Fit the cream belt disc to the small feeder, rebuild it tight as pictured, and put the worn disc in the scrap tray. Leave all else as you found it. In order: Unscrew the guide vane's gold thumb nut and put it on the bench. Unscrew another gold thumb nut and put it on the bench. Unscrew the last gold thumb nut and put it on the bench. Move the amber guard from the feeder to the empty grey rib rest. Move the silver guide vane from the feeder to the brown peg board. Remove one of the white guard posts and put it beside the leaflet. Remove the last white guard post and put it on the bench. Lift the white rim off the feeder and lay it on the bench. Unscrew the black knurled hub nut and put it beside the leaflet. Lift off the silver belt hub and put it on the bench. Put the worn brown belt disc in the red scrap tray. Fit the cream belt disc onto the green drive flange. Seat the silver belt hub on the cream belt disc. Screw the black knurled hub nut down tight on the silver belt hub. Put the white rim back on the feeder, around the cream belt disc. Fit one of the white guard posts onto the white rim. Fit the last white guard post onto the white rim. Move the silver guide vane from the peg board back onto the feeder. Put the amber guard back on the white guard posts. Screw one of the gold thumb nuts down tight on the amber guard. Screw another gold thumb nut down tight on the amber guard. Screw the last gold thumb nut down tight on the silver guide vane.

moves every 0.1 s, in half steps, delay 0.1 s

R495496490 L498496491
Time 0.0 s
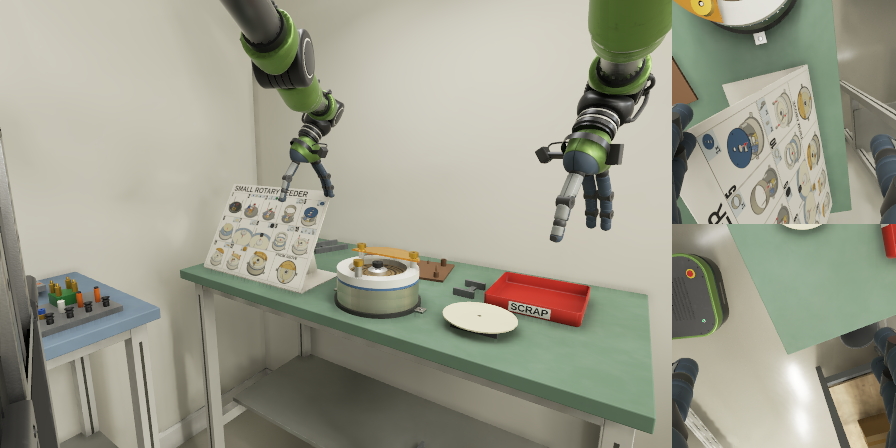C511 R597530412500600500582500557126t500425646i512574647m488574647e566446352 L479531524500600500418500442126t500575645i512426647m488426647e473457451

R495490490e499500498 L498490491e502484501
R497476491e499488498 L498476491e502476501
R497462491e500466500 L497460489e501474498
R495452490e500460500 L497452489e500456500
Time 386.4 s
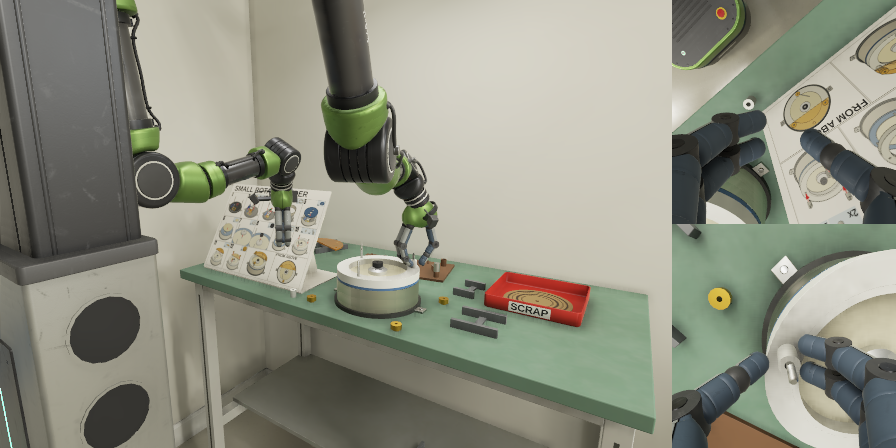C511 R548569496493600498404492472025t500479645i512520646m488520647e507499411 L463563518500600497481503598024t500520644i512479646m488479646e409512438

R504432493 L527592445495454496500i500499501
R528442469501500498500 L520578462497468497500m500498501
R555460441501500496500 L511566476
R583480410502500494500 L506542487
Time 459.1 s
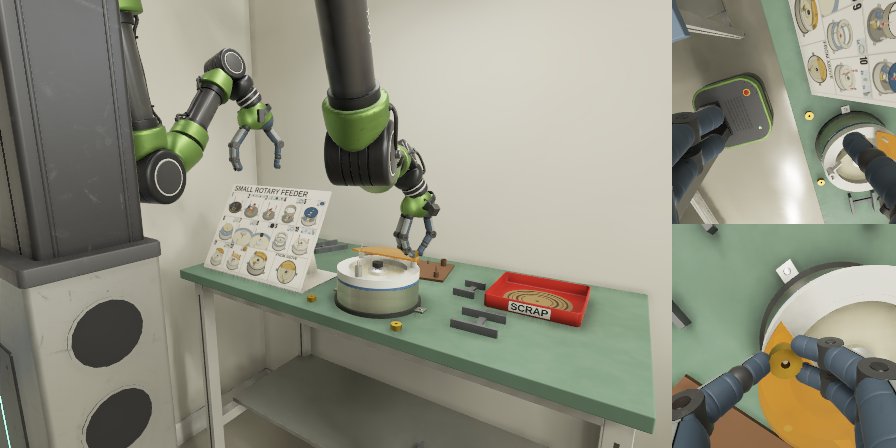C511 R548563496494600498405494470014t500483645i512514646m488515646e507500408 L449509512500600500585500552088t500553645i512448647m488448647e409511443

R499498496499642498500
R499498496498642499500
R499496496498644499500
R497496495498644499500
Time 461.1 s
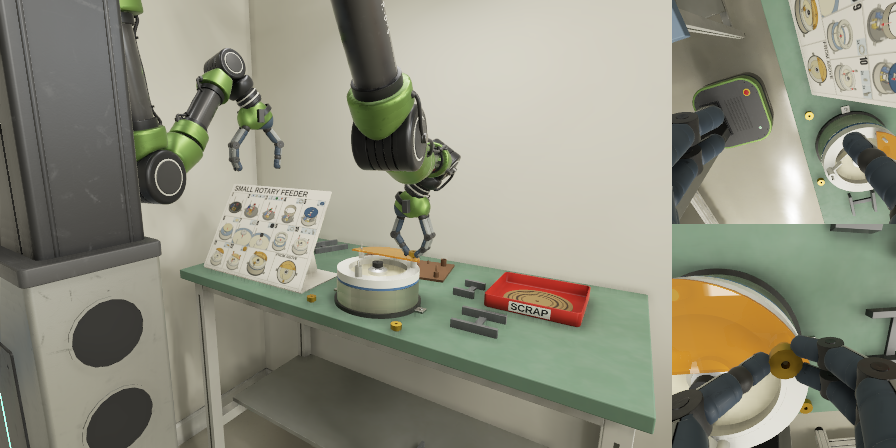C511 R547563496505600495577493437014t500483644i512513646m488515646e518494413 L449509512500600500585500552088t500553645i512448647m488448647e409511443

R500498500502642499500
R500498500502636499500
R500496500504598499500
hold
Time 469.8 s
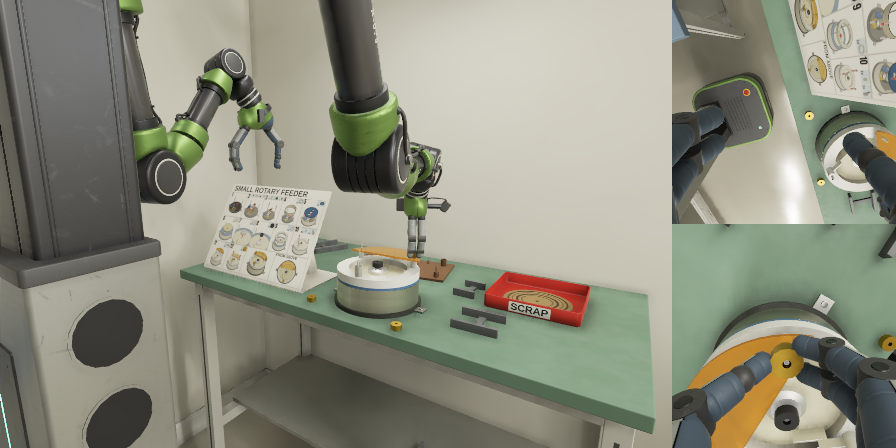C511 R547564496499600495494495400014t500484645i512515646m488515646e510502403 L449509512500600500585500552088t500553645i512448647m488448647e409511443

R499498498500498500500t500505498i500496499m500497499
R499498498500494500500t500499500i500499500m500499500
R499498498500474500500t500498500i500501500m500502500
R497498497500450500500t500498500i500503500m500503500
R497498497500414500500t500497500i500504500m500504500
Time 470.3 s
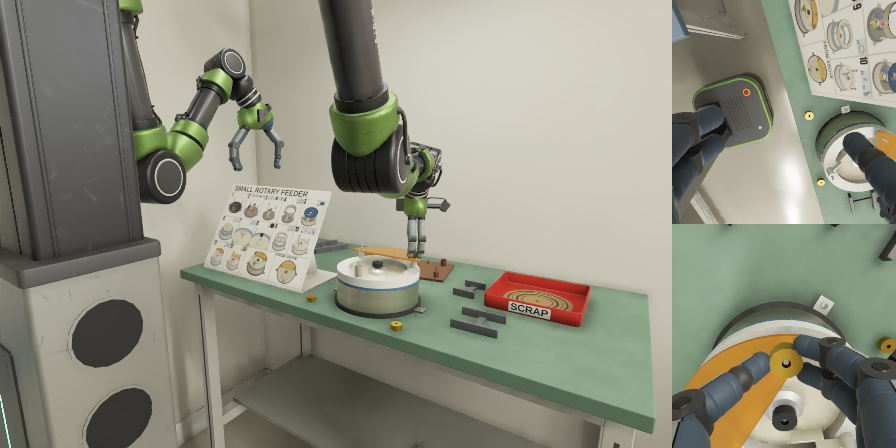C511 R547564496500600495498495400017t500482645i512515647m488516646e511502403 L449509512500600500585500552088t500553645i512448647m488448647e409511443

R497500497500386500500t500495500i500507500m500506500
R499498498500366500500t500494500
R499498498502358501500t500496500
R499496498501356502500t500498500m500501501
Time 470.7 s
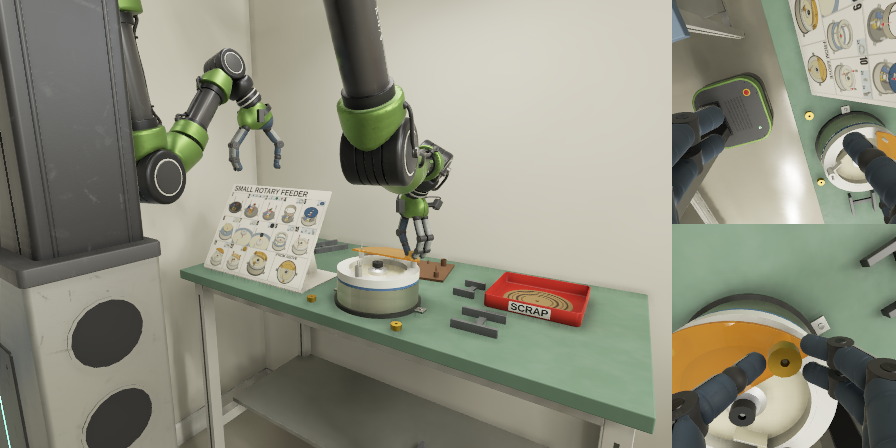C511 R547564496503600495553494415027t500477645i512522647m488522646e515499407 L449509512500600500585500552088t500553645i512448647m488448647e409511443

R497496497501356502500
R497496497499358502500
R497496495499358502500
R497496495499358502500
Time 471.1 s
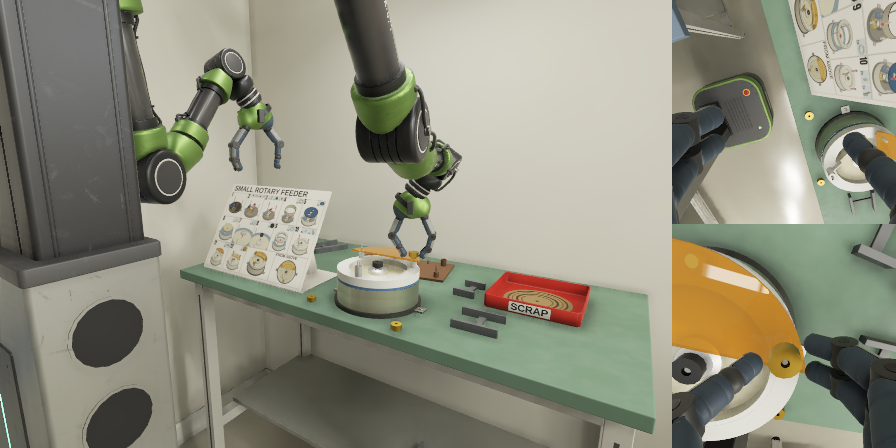C511 R547564496506600499598494482031t500475645i512523647m488523647e521490418 L449509512500600500585500552088t500553645i512448647m488448647e409511443

R498496493499356502500
R500496494498356499500
R500496494498356499500
R500496494498356499500
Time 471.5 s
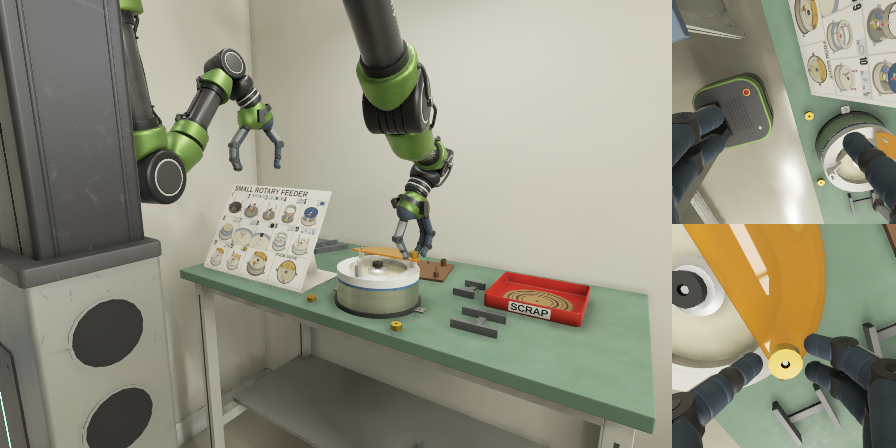C511 R547564496504600504579494560031t500475645i512523647m488523647e524478430 L449509512500600500585500552088t500553645i512448647m488448647e409511443

R500496494498356499500
R502496494498356499500
R500498494501356498500
R501496496501358498500
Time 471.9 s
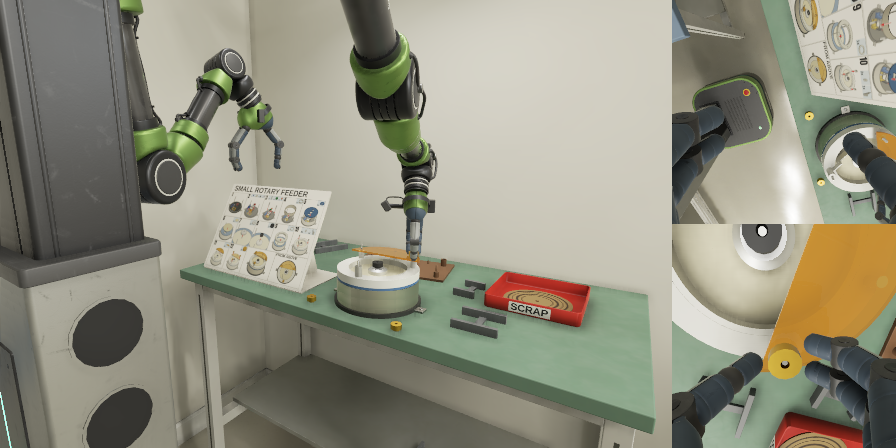C511 R547564496500600506509495599031t500475645i512523647m488523647e520474435 L449509512500600500585500552088t500553645i512448647m488448647e409511443

R501498496501358498500
R502498499501356498500
R503500497501356498500
R502498499501356496500
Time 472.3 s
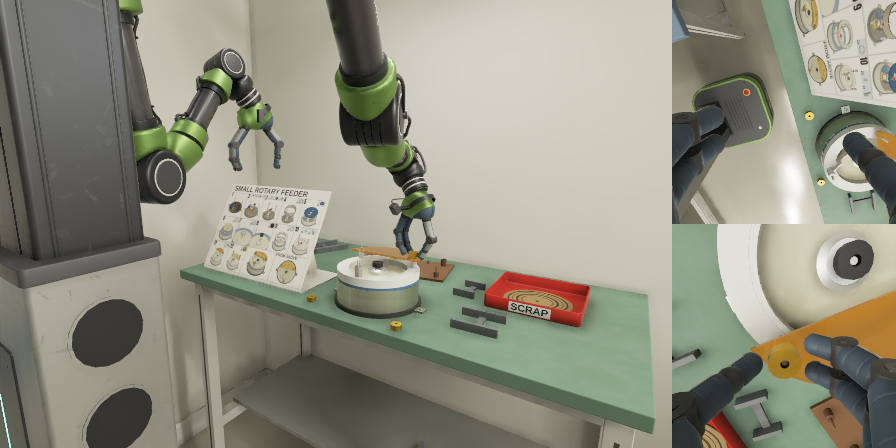C511 R547564496495600504433494574031t500475645i512523647m488523647e512486426 L449509512500600500585500552088t500553645i512448647m488448647e409511443

R502498499503356497500
R500498500502356499500
R500498500502356499500
R500498500502356499500
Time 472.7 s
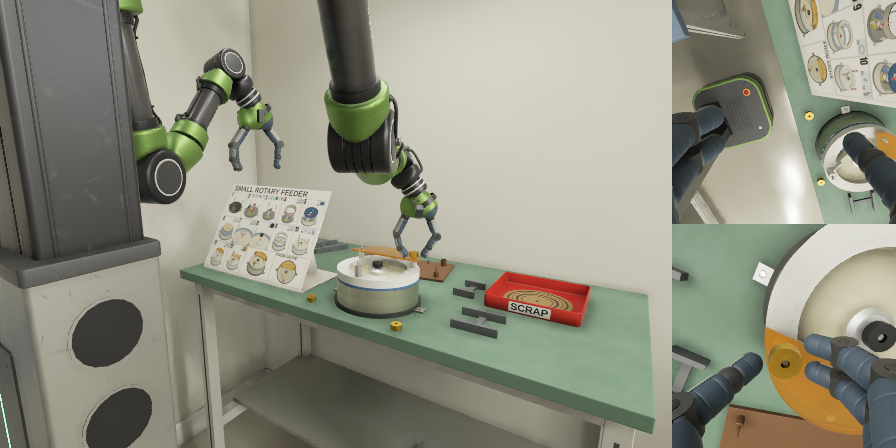C511 R547564496494600499400494500031t500475645i512523647m488523647e508496414 L449509512500600500585500552088t500553645i512448647m488448647e409511443

R500498500504364499500
R502498501504404499500
R502498501504448499500
hold
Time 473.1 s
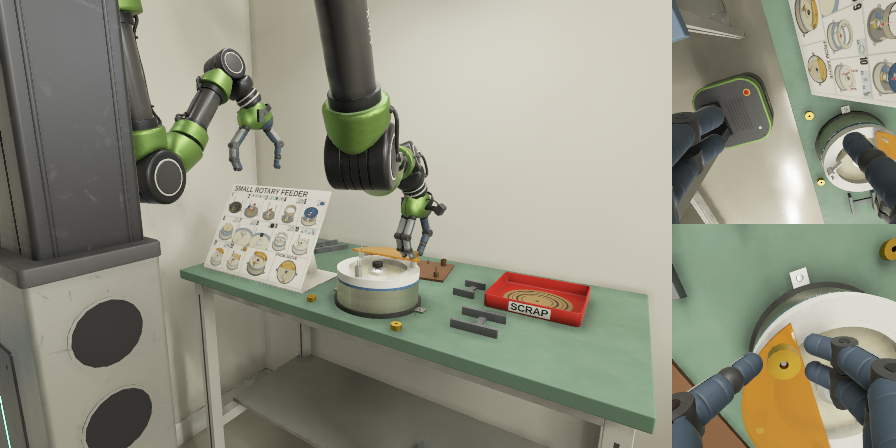C511 R547564496496600495428494431031t500475645i512523647m488523647e507501405 L449509512500600500585500552088t500553645i512448647m488448647e409511443

hold
hold
hold
R499498498500502500500t500505500i500495500m500494500
R499498498500504500500
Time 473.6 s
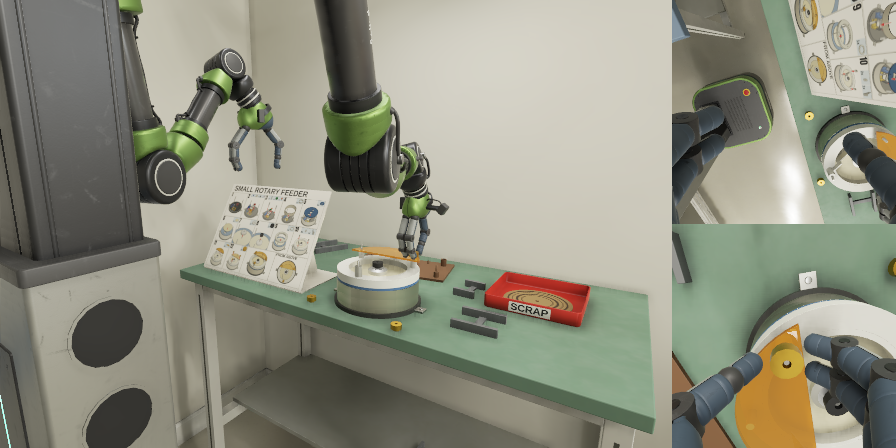C511 R548564496497600496434495425031t500475645i512523647m488523647e508502404 L449509512500600500585500552088t500553645i512448647m488448647e409511443

Rt500505500i500495500m500494500
R498498499500504500500t500505500i500495500m500494500
R499498498500504500500t500505500i500495500m500494500
R499498498500508500500t500505500i500495500m500499499
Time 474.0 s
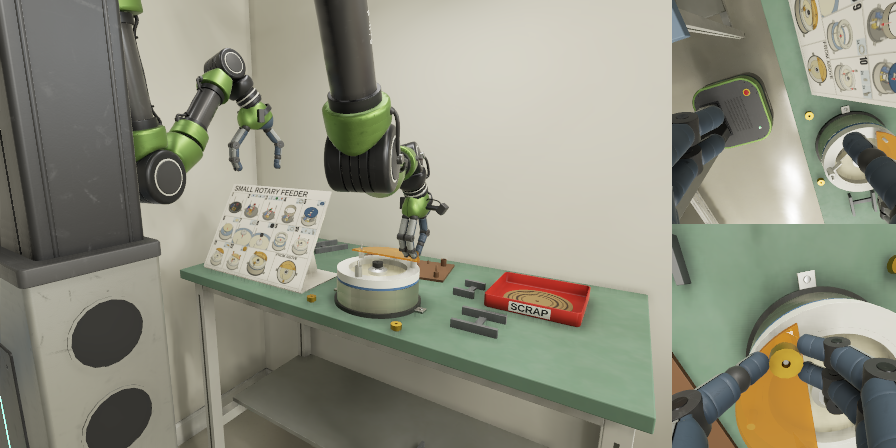C511 R547563496496600496433494426019t500481645i512518647m488517647e507502404 L449509512500600500585500552088t500553645i512448647m488448647e409511443

R501498498500528500500t500502499i500498499m500497498
R501500496500552500500t500505498i500496498m500494498
R499500496500586500500t500508497i500494498m500492498
R499500496500614500500m500493498
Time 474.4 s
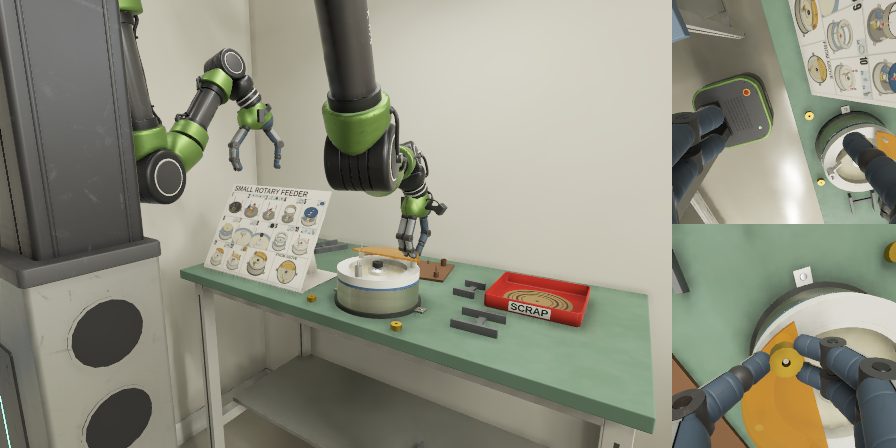C511 R547563496496600496423494436016t500483646i512516647m488515647e507501406 L449509512500600500585500552088t500553645i512448647m488448647e409511443

R499498496501632498500i500495498
R500498494501640498500t500509497i500495498m500493498
R500498494499642498500t500510496i500494497
R498498493498644499500t500511495i500493497m500492497
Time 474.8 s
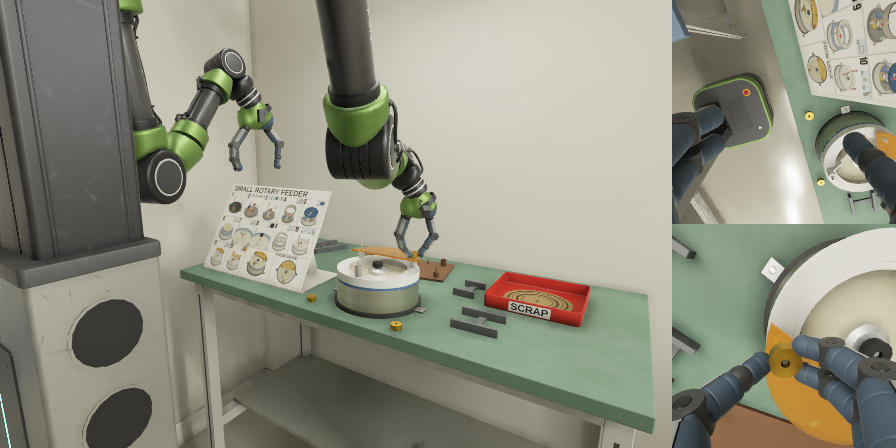C511 R547564496494600501400494500014t500483645i512515646m488514647e508497413 L449509512500600500585500552088t500553645i512448647m488448647e409511443

R497498495498644499500t500511496
R497498495498642499500
R497498495498642499500i500494498
R495498494498642501500
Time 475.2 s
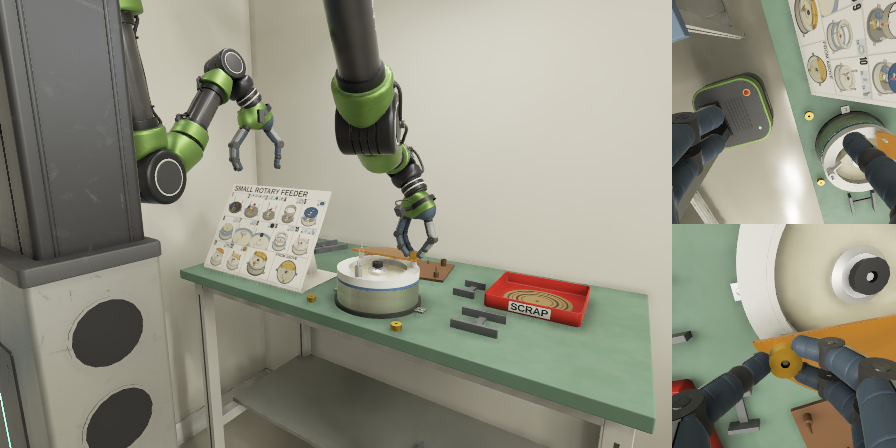C511 R547564496496600505433494574014t500483645i512514646m488514646e512487426 L449509512500600500585500552088t500553645i512448647m488448647e409511443

R495498494499642502500
R495496494499642502500
R495498496499642502500
R495498496499644502500
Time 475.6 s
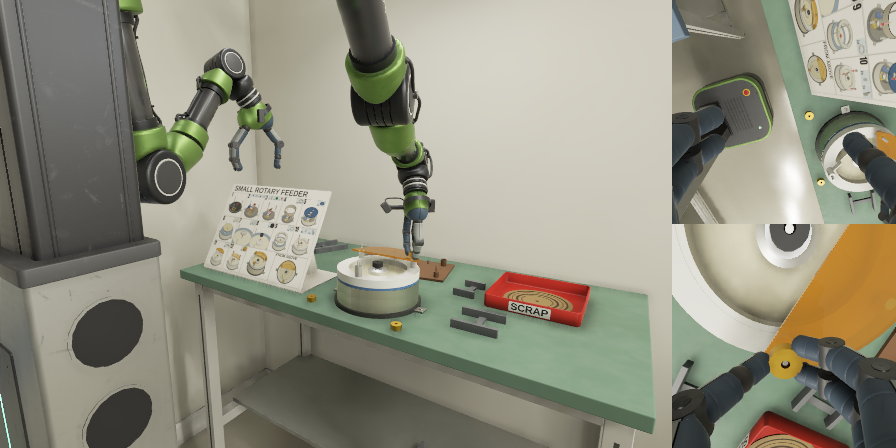C511 R547564496501600506508494599014t500483645i512514646m488514646e519475434 L449509512500600500585500552088t500553645i512448647m488448647e409511443

R495498496499644502500
R496498499499644502500
R496498499502642501500
R496498499502642501500
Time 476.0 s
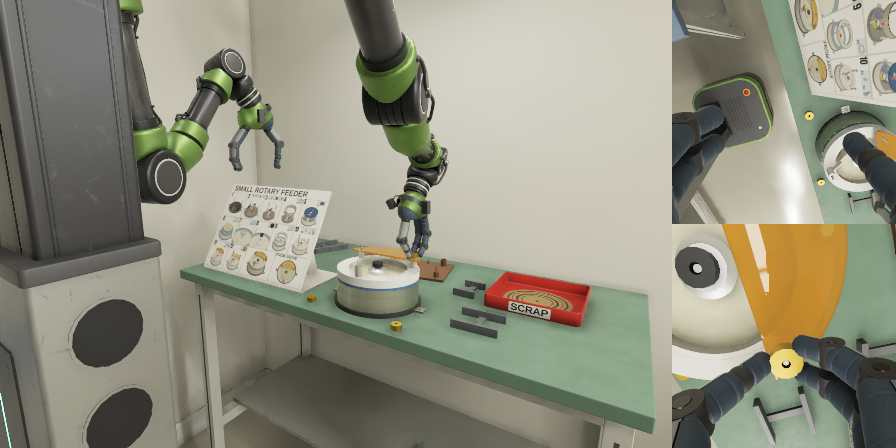C511 R547564496505600503579494561014t500483645i512515646m488514646e524477431 L449509512500600500585500552088t500553645i512448647m488448647e409511443

R498498499502642501500
R498498501502642501500
R500498500502644501500
R500498500502644501500
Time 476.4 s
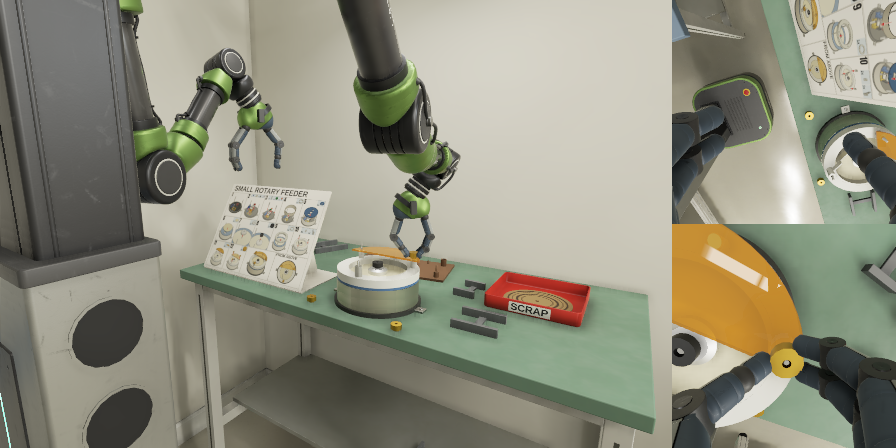C511 R547564496506600498598494484014t500484645i512515646m488514647e521489419 L449509512500600500585500552088t500553645i512448647m488448647e409511443

R500498500502644501500
R500498500502642501500
R501498498502642499500
R501498498502634499500
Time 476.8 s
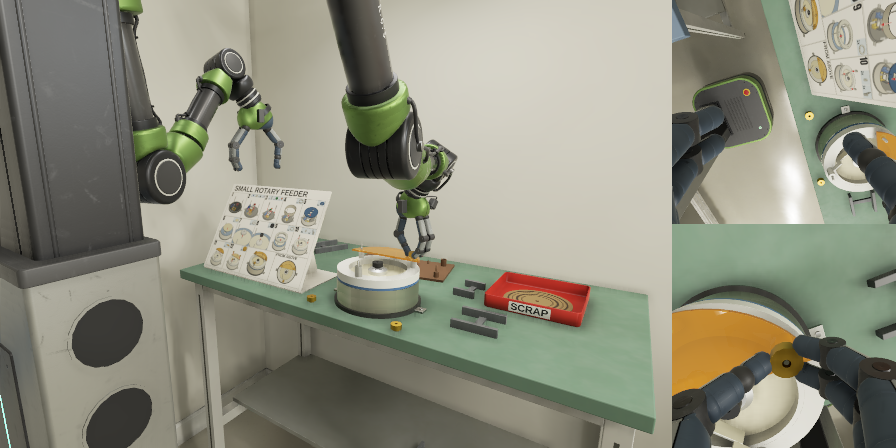C511 R547564496503600494554494416014t500484645i512515646m488514647e515498408 L449509512500600500585500552088t500553645i512448647m488448647e409511443

R501498498503596497500
R501498498503552497500
hold
Rt500508497m500492498
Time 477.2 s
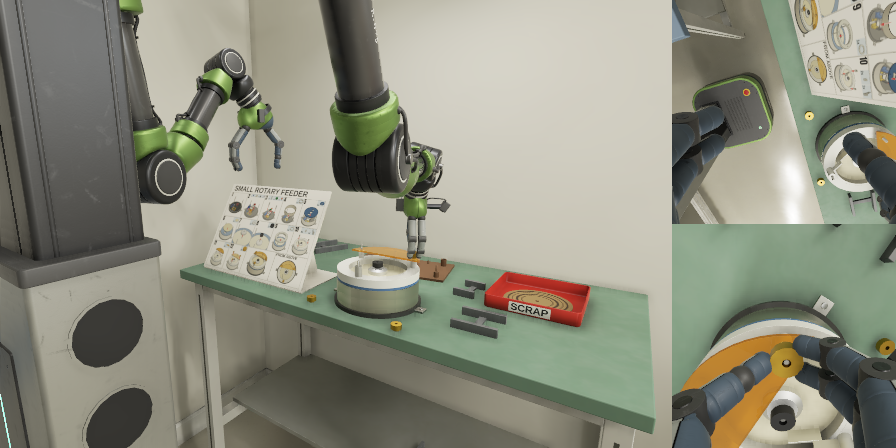C511 R547564496499600495496495400014t500484645i512515646m488514647e510502403 L449509512500600500585500552088t500553645i512448647m488448647e409511443

Rt500507497i500495498m500494498
R499498498500500500500
hold
Rt500504499i500497499m500497499
R499498498500498500500t500500501i500499500m500500501
R499498498500484500500t500499500i500501500m500502500
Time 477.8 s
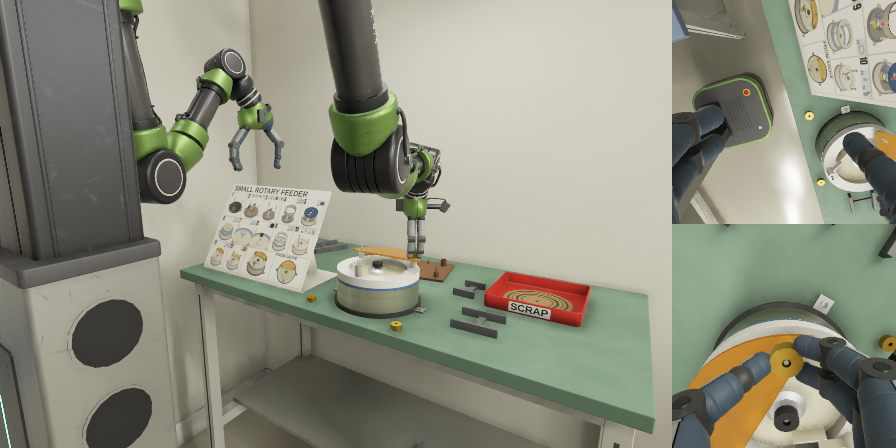C511 R547564496500600495494495400015t500483645i512515646m488515647e510502403 L449509512500600500585500552088t500553645i512448647m488448647e409511443

R499500498500464500500t500498500i500503500m500503500
R499500498500432500500t500496500i500504500m500504500
R497500497500400500500t500494500i500506500m500508500
R497498497500376500500i500505500m500506500
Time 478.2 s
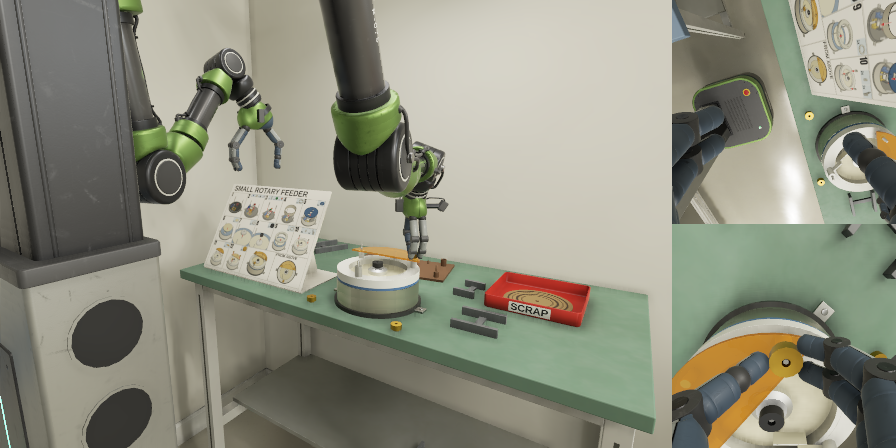C511 R547564496501600494518494402022t500480645i512519647m488518647e511501404 L449509512500600500585500552088t500553645i512448647m488448647e409511443

R497498497500366500500t500495500
R499498498501362502500
R499498498501360502500t500497500
R497498495499360502500t500499500
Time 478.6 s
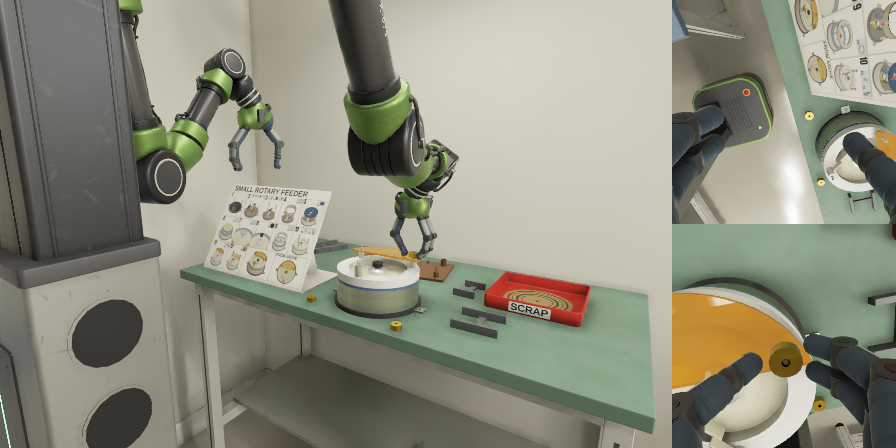C511 R547564496505600497581494442031t500475645i512523647m488523647e517496411 L449509512500600500585500552088t500553645i512448647m488448647e409511443

R497498495499360502500
R497498495499360502500
R497498495499360502500t500500501
R497498495499360502500
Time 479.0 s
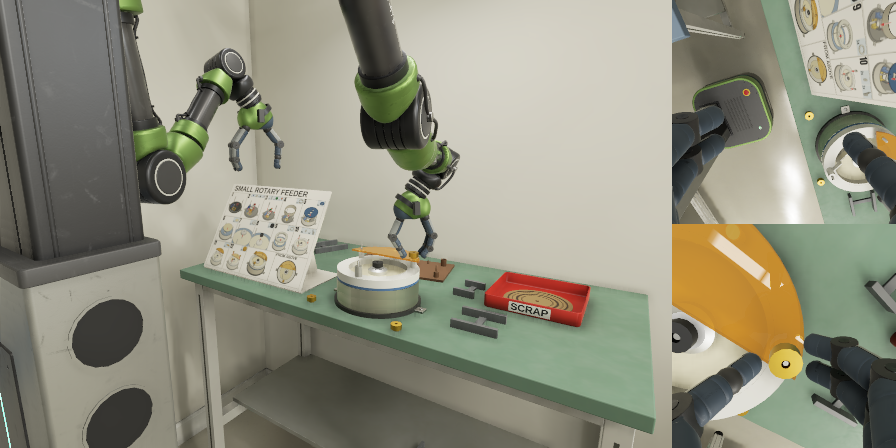C511 R547564496506600501598494519032t500474645i512523647m488524647e522486422 L449509512500600500585500552088t500553645i512448647m488448647e409511443

R499496496500360500500t500501500
R500494494498358499500
R500494494498358499500
R498494493498358499500
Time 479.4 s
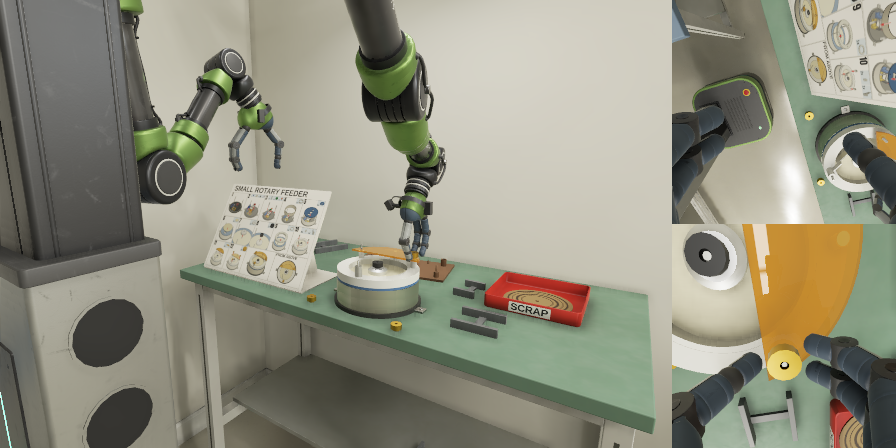C511 R547564496503600505553494585031t500475645i512523647m488524647e523474433 L449509512500600500585500552088t500553645i512448647m488448647e409511443

R500496494500360500500
R500498494501360498500
R501498496501360498500
R501498496501360498500
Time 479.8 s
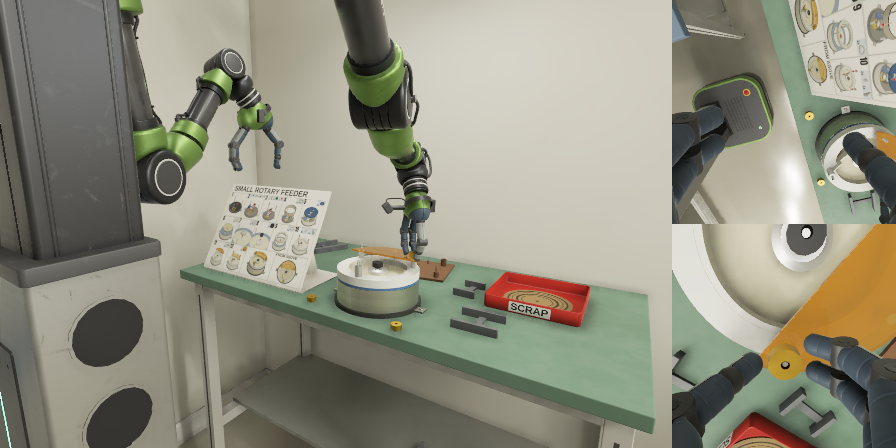C511 R547564496498600506475494597031t500475645i512523647m488524647e517478433 L449509512500600500585500552088t500553645i512448647m488448647e409511443

R502498499501360498500
R502498499501360498500
R502498499501358498500
R500498500501358498500
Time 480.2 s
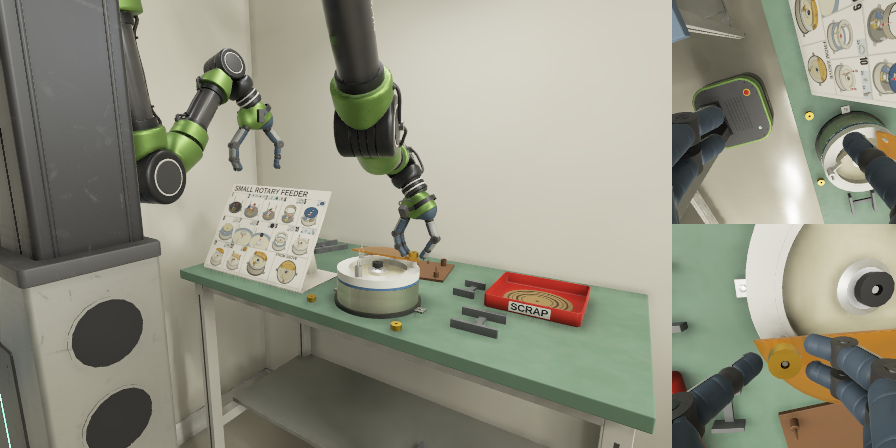C511 R547564496494600502413494548031t500475645i512523647m488524647e511489423 L449509512500600500585500552088t500553645i512448647m488448647e409511443

R500498500502360499500
R500498500503384497500
R502498499503428497500
hold
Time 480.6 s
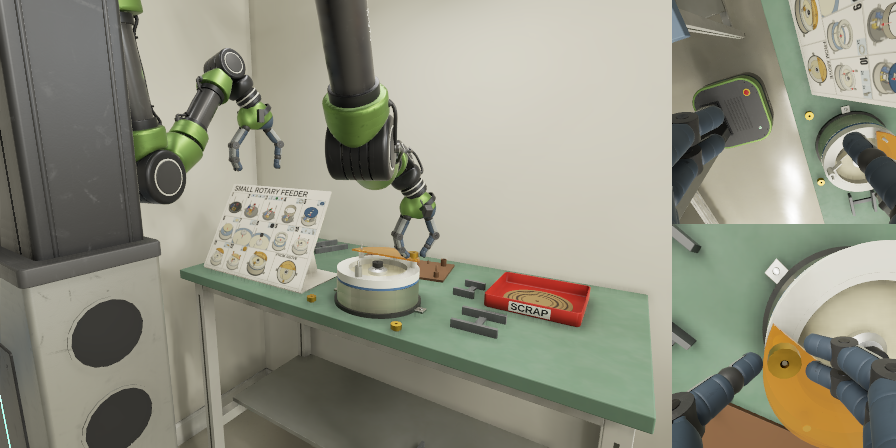C511 R547564496495600498403494476031t500475645i512523647m488524647e507498412 L449509512500600500585500552088t500553645i512448647m488448647e409511443

hold
R499498498502498501500
R499498498
hold
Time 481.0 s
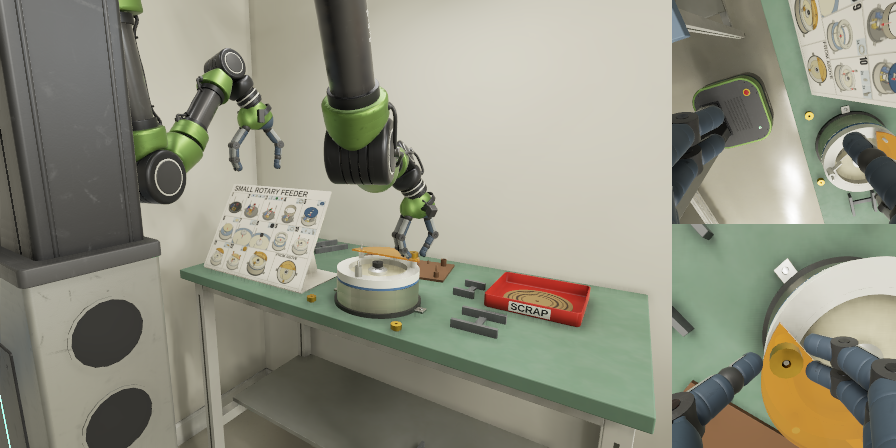C511 R548564496495600498405495468031t500475645i512523647m488524647e507499409 L449509512500600500585500552088t500553645i512448647m488448647e409511443

Rt500504500i500496500m500494499
R501498498500502500500t500505500i500495500
R501498498500504500500i500495500m500494499
Rt500505500i500495500m500495500
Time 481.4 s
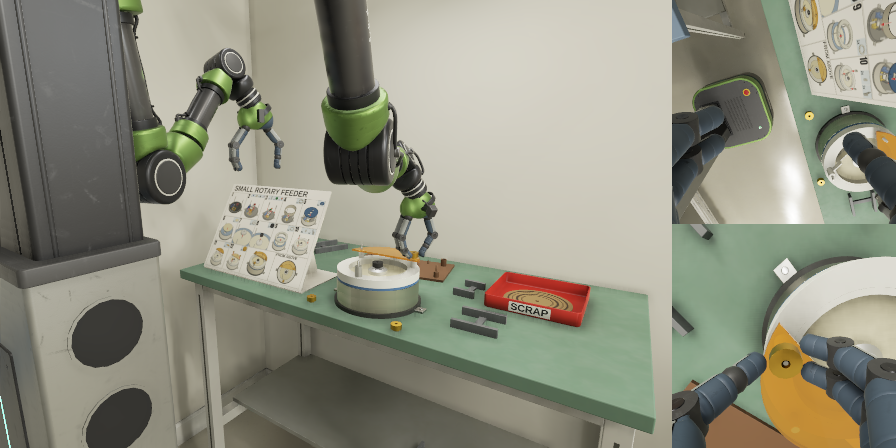C511 R548564496495600498405495468023t500479645i512520647m488519646e507500409 L449509512500600500585500552088t500553645i512448647m488448647e409511443

R499498498500504500500t500505500i500495500m500496500
R499498498500504500500t500505500i500495500m500501500
R499498498500508500500t500502499i500498499m500498499
R499500498500526500500t500507497i500495498m500494498
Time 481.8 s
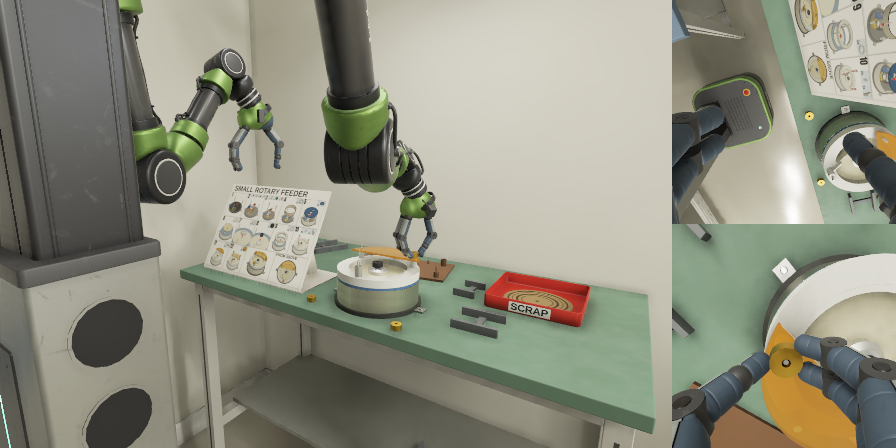C511 R548564496495600498405495471018t500482646i512516647m488518647e507499410 L449509512500600500585500552088t500553645i512448647m488448647e409511443

R499500496500548500500t500511495i500492497m500490497
R499498496500582500500t500509497i500494498m500492498
R499498496500608500500
R497498495500626500500
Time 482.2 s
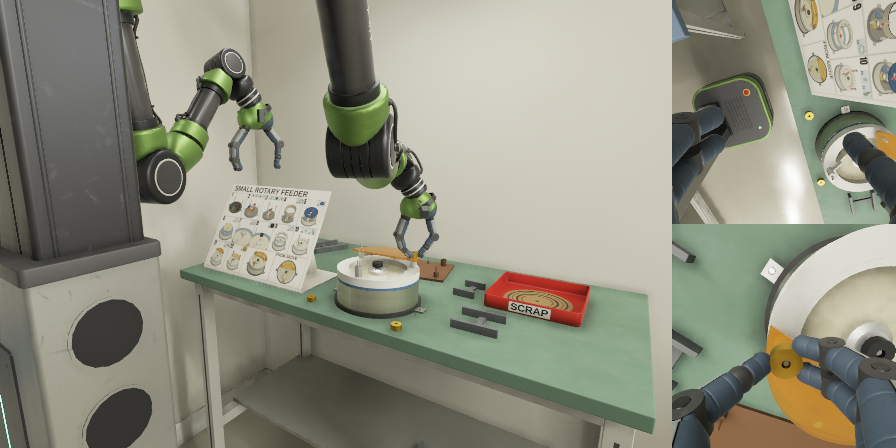C511 R548564496494600500400494502015t500483645i512515646m488516646e508497413 L449509512500600500585500552088t500553645i512448647m488448647e409511443

R497498495500634500500t500510497i500494498m500492498
R497498495498636499500t500511496i500493497m500492497
R497498495498636499500t500513495i500492497m500491497
R497498495498636501500
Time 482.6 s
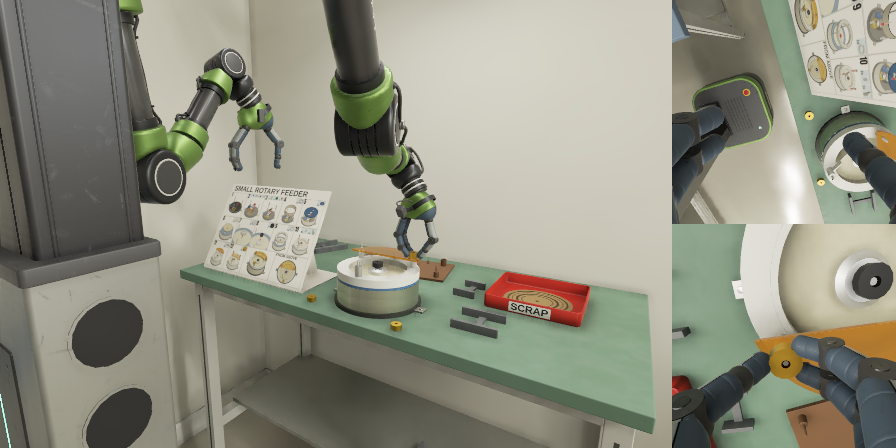C511 R547564496496600505429494570014t500483645i512514646m488515646e511489423 L449509512500600500585500552088t500553645i512448647m488448647e409511443

R495496494499636502500
R495496494499636502500t500512496
R495496496499636502500
R495496496499636502500
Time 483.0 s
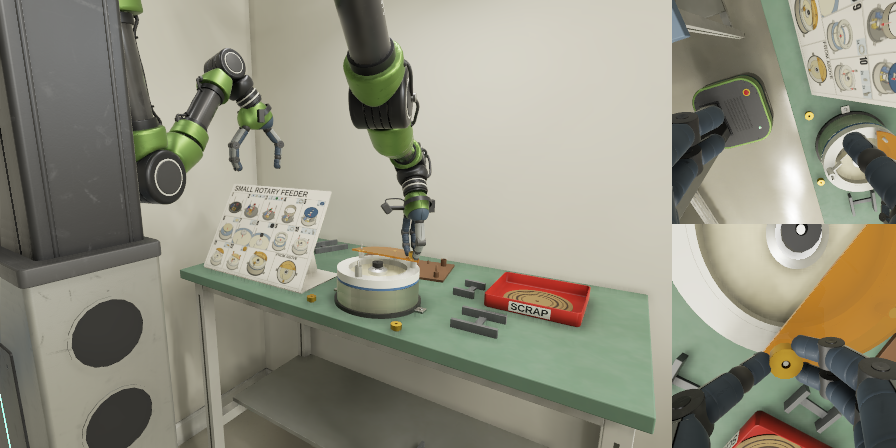C511 R547564496501600506499494600014t500483645i512514646m488515646e517478433 L449509512500600500585500552088t500553645i512448647m488448647e409511443

R495496496499632502500
R497496497499616502500
R497496497499596502500
R497496497501580502500
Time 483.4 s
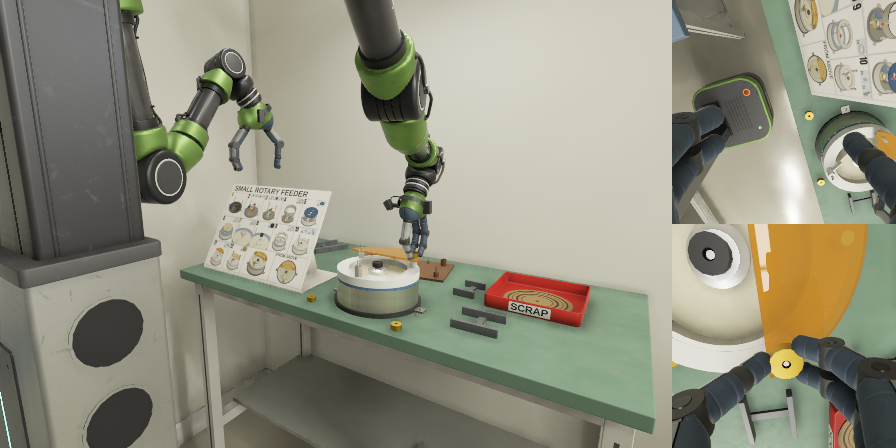C511 R547564496504600504566495575014t500483645i512514646m488515646e523474434 L449509512500600500585500552088t500553645i512448647m488448647e409511443

R497496497502574501500
R496496499502572501500
R496496499500572500500
R498498499500570500500
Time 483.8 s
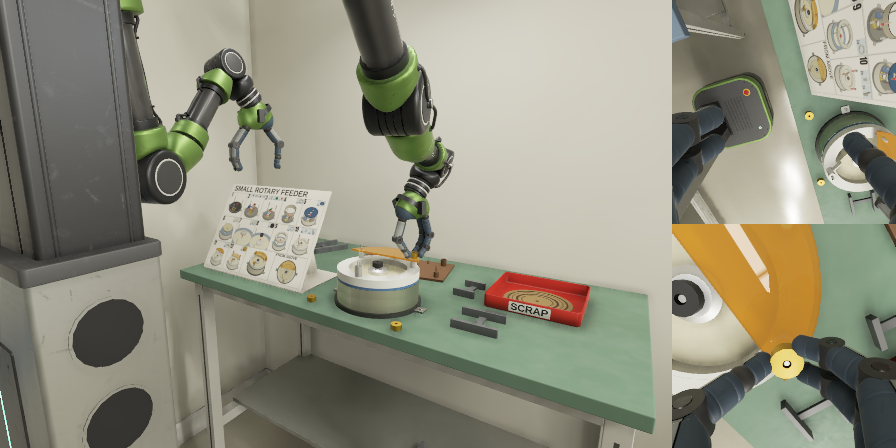C511 R547564496505600502592494540014t500484645i512514646m488515647e523480428 L449509512500600500585500552088t500553645i512448647m488448647e409511443

R498498499502570501500
R499496498502572501500m500490496
R499496498502572501500
R499498498500572500500
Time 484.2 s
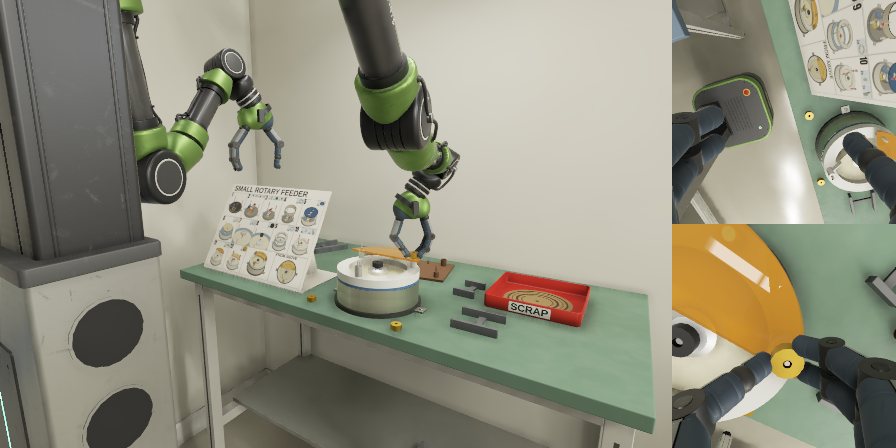C511 R547564496506600500600494499014t500484645i512515646m488516647e522487422 L449509512500600500585500552088t500553645i512448647m488448647e409511443

R498498499500572500500
R498498499500572500500
R499496498502568501500
R499496498502548501500
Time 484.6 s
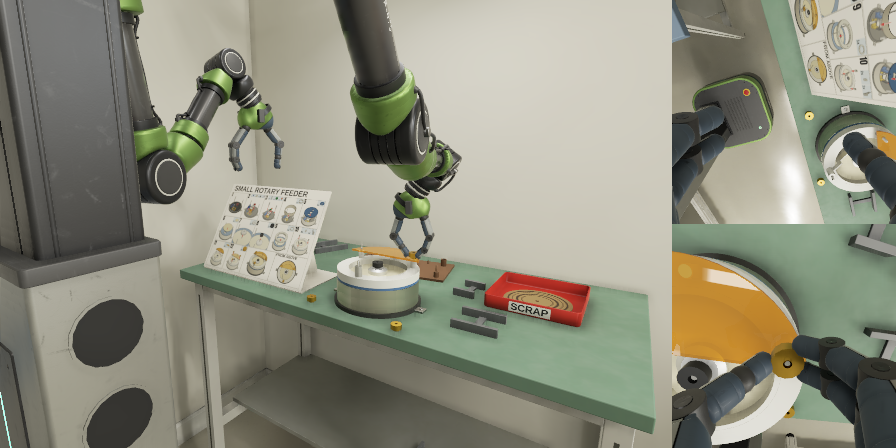C511 R547564496505600497591494459014t500484645i512515646m488516647e520492416 L449509512500600500585500552088t500553645i512448647m488448647e409511443

hold
hold
hold
hold
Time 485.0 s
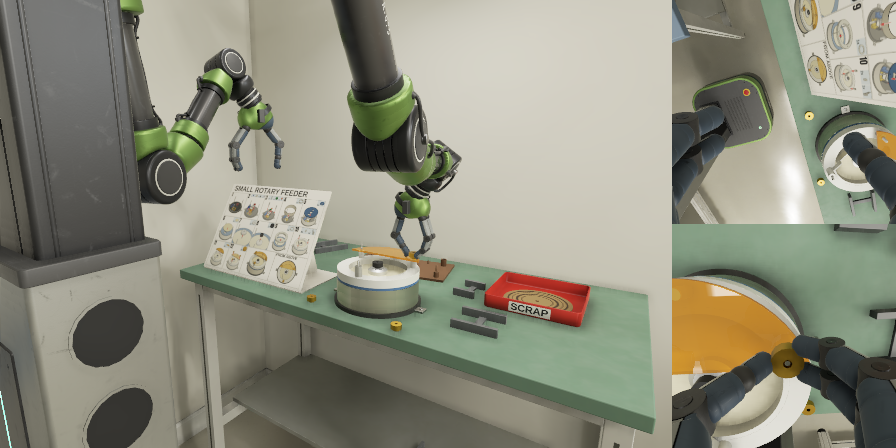C511 R547564496504600497583495445014t500484645i512515646m488516647e518495412 L449509512500600500585500552088t500553645i512448647m488448647e409511443

R499498498500512500500
R499498498500526500500
R499498498500536500500
R499496498501540498500
R499498498500540500500
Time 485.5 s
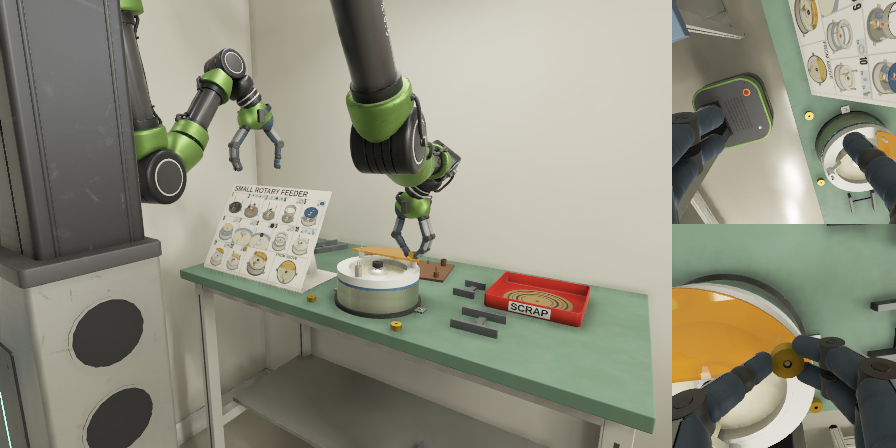C511 R547564496504600497577495436014t500484645i512514646m488516647e518496411 L449509512500600500585500552088t500553645i512448647m488448647e409511443

R499498498500540500500
R499498498500528500500
hold
hold
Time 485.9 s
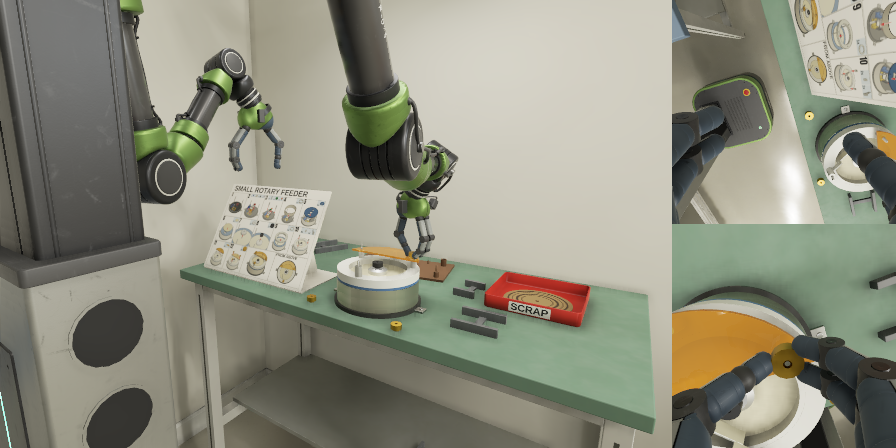C511 R547564496503600496561495421013t500484645i512514646m488516647e516498409 L449509512500600500585500552088t500553645i512448647m488448647e409511443

hold
Rt500510496m500489496
hold
Rt500505498i500496499m500494498 L501486496t500490501i500508500m500509500
R497496497500502500500t500500501i500500501m500500501 L504462495t500486501i500512500m500512500
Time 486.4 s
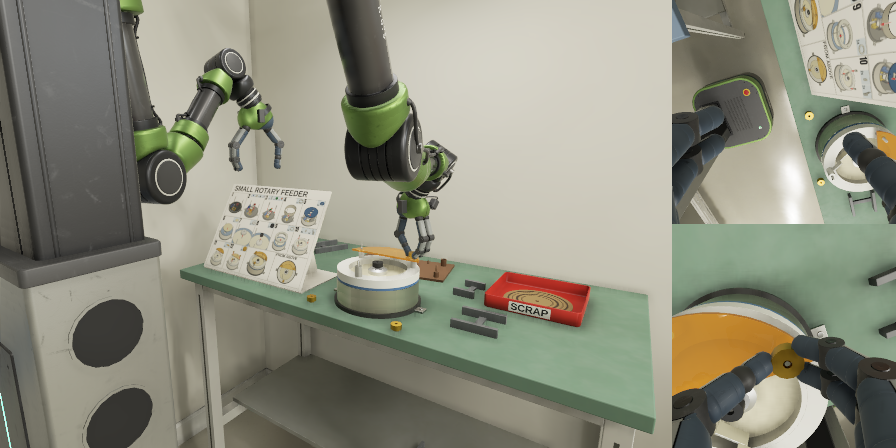C511 R547564496503600496560495420013t500484645i512514646m488516647e516498408 L449509512500600500585500552088t500553645i512448647m488448647e409511443

Rt500499500i500502500m500502500 L523442486500506500500t500487500i500512500m500512500
Rt500497500i500503500m500503500 L556434473499518502500t500489500i500512500m500512500
R502486494t500496499i500503499m500503499 L592448459499530504500t500488500i500512500m500512500
R505464491t500494500i500506500m500505500 L620468446498540506500t500488500i500512500m500512500
